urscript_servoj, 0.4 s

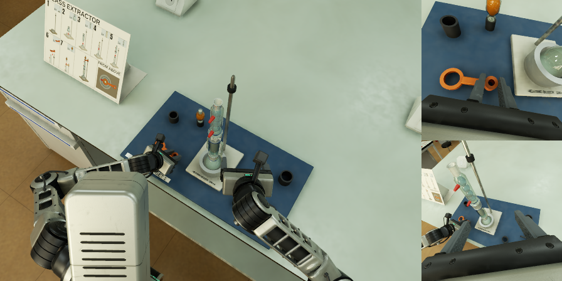R joints 89 33 -49 120 -113 94 48, 454 -56 390, 69 39 -62, 49 -87 0, 90. L joints 27 50 -42 116 -154 65 43, 504 220 48, 69 -10 -72, -15 -99 0, 25. Torso joints 418. Camera 81 -161 1193, 42 23 -88, 53 -85 3
servoj([1.5505, 0.5696, -0.8578, 2.0955, -1.9806, 1.6430, 0.8397]) # right
rq_move(46) # right
servoj([0.4715, 0.8706, -0.7370, 2.0299, -2.6835, 1.1260, 0.7573]) # left
rq_move(197) # left
set_torso([0.418])

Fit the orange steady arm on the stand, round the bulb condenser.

servoj([0.6229, 0.8031, -0.9367, 2.0270, -2.8621, 1.3716, 1.1437]) # left
rq_move(211) # left
